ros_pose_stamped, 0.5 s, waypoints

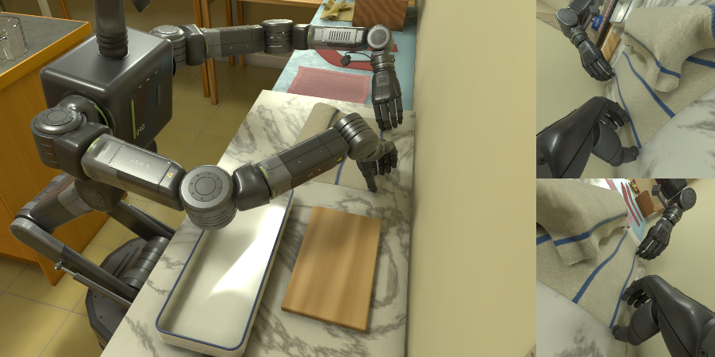R 665 48 876, 35 3 -94, 3 100 4, 46, tips 14 14 125, 21 75 125, 4 74 125, -12 75 122, -28 77 109. L 667 305 876, 35 -3 -94, -2 100 -4, 45, tips 14 -15 125, 21 -75 125, 4 -74 125, -12 -75 122, -27 -79 110. Base. Camera 644 -748 1528, -22 72 -65, 96 29 0
right_pose: {position: {x: 0.6654, y: 0.0480, z: 0.8760}, orientation: {x: 0.021, y: 0.984, z: 0.018, w: 0.176}}
right_gripper: {position: 0.0456}
right_thumb: {thumb_x: 0.0141, thumb_y: 0.0142, thumb_z: 0.1245}
right_index: {index_x: 0.0213, index_y: 0.0750, index_z: 0.1252}
right_middle: {middle_x: 0.0037, middle_y: 0.0745, middle_z: 0.1253}
right_ring: {ring_x: -0.0122, ring_y: 0.0749, ring_z: 0.1217}
right_little: {little_x: -0.0276, little_y: 0.0767, little_z: 0.1092}
left_pose: {position: {x: 0.6665, y: 0.3047, z: 0.8761}, orientation: {x: -0.015, y: 0.984, z: -0.016, w: 0.178}}
left_gripper: {position: 0.0447}
left_thumb: {thumb_x: 0.0142, thumb_y: -0.0148, thumb_z: 0.1247}
left_index: {index_x: 0.0210, index_y: -0.0745, index_z: 0.1252}
left_middle: {middle_x: 0.0042, middle_y: -0.0744, middle_z: 0.1252}
left_ring: {ring_x: -0.0124, ring_y: -0.0747, ring_z: 0.1215}
left_little: {little_x: -0.0274, little_y: -0.0794, little_z: 0.1096}
base: {forward: 0.0000, left: 0.0000, turn_left: 0.000}

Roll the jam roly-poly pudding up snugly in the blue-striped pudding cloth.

right_pose: {position: {x: 0.6664, y: 0.0555, z: 0.8717}, orientation: {x: 0.023, y: 0.984, z: 0.029, w: 0.176}}
right_gripper: {position: 0.0253}
right_thumb: {thumb_x: 0.0145, thumb_y: 0.0150, thumb_z: 0.1245}
right_index: {index_x: 0.0213, index_y: 0.0665, index_z: 0.1252}
right_middle: {middle_x: 0.0037, middle_y: 0.0648, middle_z: 0.1253}
right_ring: {ring_x: -0.0121, ring_y: 0.0652, ring_z: 0.1217}
right_little: {little_x: -0.0276, little_y: 0.0670, little_z: 0.1092}
left_pose: {position: {x: 0.6676, y: 0.2962, z: 0.8713}, orientation: {x: -0.014, y: 0.984, z: -0.032, w: 0.174}}
left_gripper: {position: 0.0292}
left_thumb: {thumb_x: 0.0148, thumb_y: -0.0207, thumb_z: 0.1247}
left_index: {index_x: 0.0210, index_y: -0.0653, index_z: 0.1253}
left_middle: {middle_x: 0.0042, middle_y: -0.0647, middle_z: 0.1252}
left_ring: {ring_x: -0.0124, ring_y: -0.0650, ring_z: 0.1215}
left_little: {little_x: -0.0274, little_y: -0.0737, little_z: 0.1096}
base: {forward: 0.0001, left: 0.0001, turn_left: 0.000}
